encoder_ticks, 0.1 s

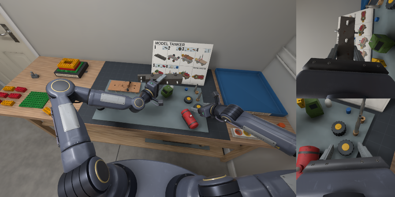R joints 71 59 69 117 77 -29 24, 515 -243 858, 61 35 -71, 50 -87 0, 77. L joints 30 68 54 117 -17 -50 28, 577 -12 997, 84 -54 0, 0 0 -100, 46. Torso joints 494. Base. Camera 48 8 1500, 61 8 -79, 12 -99 0
2854,2718,2833,3382,2920,1719,2323,77,2392,2818,2665,3374,1859,1478,2368,46,494,0,0,2048

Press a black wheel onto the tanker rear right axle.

2852,2720,2832,3382,2914,1718,2328,77,2393,2819,2665,3374,1857,1477,2368,36,494,0,0,2048
